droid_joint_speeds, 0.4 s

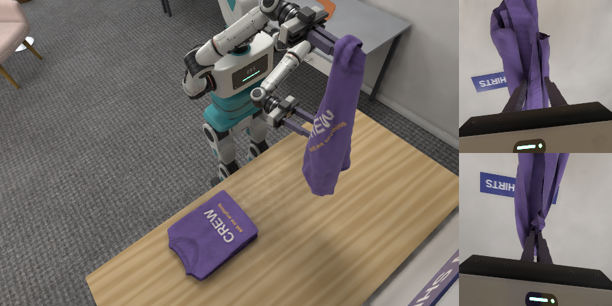R joints 145 12 -95 55 -109 65 -132, 636 -95 1630, 100 0 -9, 0 100 -1, 6. L joints 124 -12 -109 83 -141 92 -72, 607 -85 1302, 99 16 0, -16 99 0, 48. Torso joints 399. Base. Camera 970 -652 2097, -50 29 -82, 60 79 -8

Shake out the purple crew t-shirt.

[0.00, 0.00, 0.00, 0.00, 0.00, 0.00, 0.00, 0.96, 0.00, 0.00, 0.00, 0.00, 0.01, 0.00, -0.01, 0.88, 0.000, 0.000, 0.000, 0.000]
